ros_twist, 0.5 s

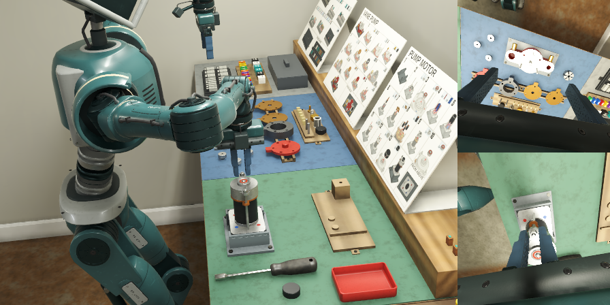R 328 -210 162, 0 0 -100, 100 -4 0, 17. L 327 349 302, 0 0 -100, 0 100 0, 110. Base. Camera 153 -1460 845, 10 89 -45, 98 -15 -8

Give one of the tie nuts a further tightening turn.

right_twist: {linear: {x: -0.002, y: -0.018, z: 0.033}, angular: {x: 0.00, y: 0.00, z: 0.31}}
right_gripper: {position: 0.017}
left_twist: {linear: {x: 0.000, y: 0.000, z: 0.000}, angular: {x: 0.00, y: 0.00, z: 0.00}}
left_gripper: {position: 0.110}
cmd_vel: {linear: {x: 0.000, y: 0.000}, angular: {z: 0.000}}
